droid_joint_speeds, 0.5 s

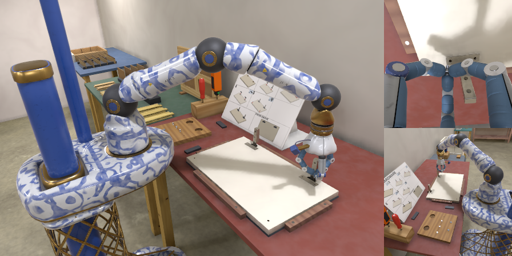R joints 43 60 -1 58 1 62 -97, 501 -424 65, 0 0 -100, 61 80 0, 6, tips 0 -13 132, 9 5 132, -8 4 132. Torso joints 586. Base. Camera -160 -903 610, 42 80 -43, 87 -49 -8

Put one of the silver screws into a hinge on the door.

[-0.03, 0.04, 0.00, -0.07, 0.00, 0.03, 0.05, 0.99, 0.000, 0.000, 0.000, 0.000, 0.000, 0.000, 0.000, 0.000, 0.000, 0.000, 0.000, 0.000, 0.000]
